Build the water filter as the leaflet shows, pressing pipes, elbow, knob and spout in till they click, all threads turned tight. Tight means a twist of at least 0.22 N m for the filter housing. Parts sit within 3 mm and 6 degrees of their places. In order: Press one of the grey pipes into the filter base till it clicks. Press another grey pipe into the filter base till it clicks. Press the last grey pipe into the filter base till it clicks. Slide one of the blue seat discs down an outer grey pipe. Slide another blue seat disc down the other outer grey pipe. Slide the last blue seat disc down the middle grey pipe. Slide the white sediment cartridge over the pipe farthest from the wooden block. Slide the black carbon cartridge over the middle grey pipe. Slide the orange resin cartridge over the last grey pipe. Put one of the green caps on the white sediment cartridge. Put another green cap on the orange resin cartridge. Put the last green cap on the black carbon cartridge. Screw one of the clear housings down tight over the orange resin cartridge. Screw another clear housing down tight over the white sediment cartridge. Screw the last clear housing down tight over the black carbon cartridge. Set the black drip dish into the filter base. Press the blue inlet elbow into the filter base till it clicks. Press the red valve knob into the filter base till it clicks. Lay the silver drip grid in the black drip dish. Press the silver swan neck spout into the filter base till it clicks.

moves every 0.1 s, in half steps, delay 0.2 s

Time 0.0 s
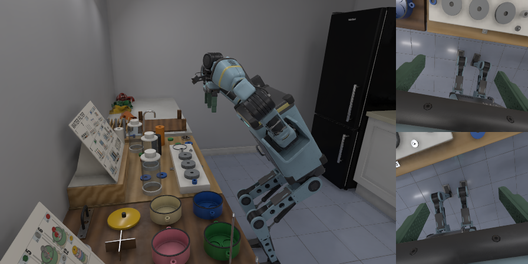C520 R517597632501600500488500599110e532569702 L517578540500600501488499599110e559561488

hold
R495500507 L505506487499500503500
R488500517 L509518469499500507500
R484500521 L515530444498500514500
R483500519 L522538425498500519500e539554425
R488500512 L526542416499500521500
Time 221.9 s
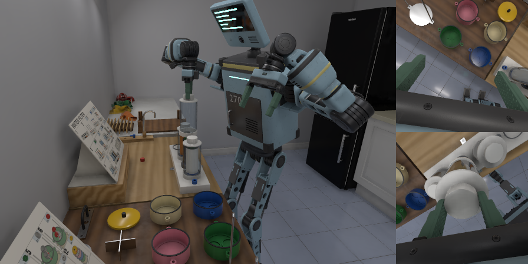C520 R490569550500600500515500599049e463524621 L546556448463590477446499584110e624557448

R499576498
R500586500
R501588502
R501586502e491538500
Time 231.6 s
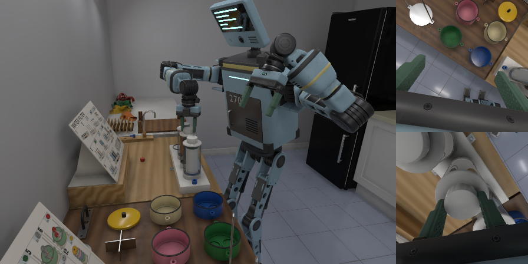C520 R490610549500600500594500465049e459544619 L546557448463590477446499584110e623557448

R501500502501606502500e503492496
R501500502501608502500
R501500502500606500500
R501500502500606500500e500492496
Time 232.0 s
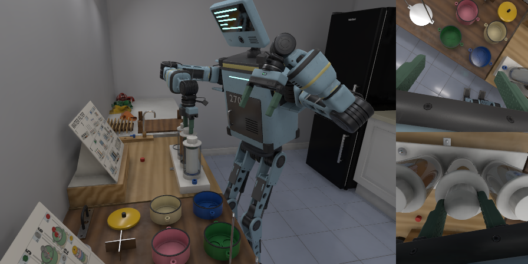C520 R490611549500600501530501405049e459543618 L546556448463590477446499584110e624557448

R501502502500606500500
R501500502500596500500
R501500502500580500500
R503500501500548500500
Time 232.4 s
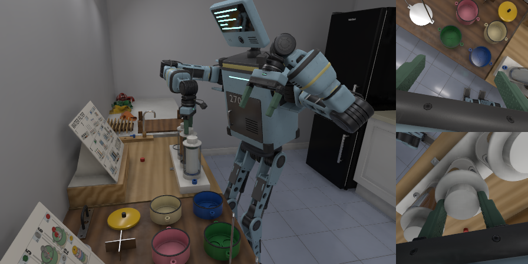C520 R490611549501600501454502411049e459542618 L546557448463590477446499584110e623557448

hold
hold
hold
R500500500500466500511
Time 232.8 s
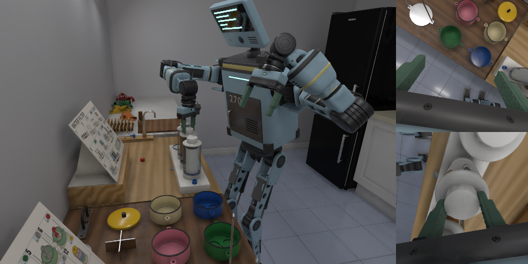C520 R490611549501600501430502429049e459542618 L546557448463590477446499584110e623557448

R500500500500430500500
R500500500500408500500e502500499
R500500500500398500500
R500500500500394500500
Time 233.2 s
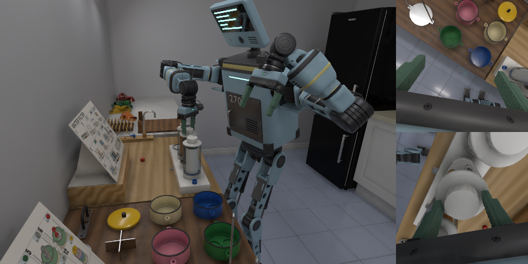C520 R490611550501600501457502410060e459543618 L546557448463590477446499584110e623557448

R500502500500392500500
R500500500500392500500
R500500500500392500500e500498500
R500500500500392500500
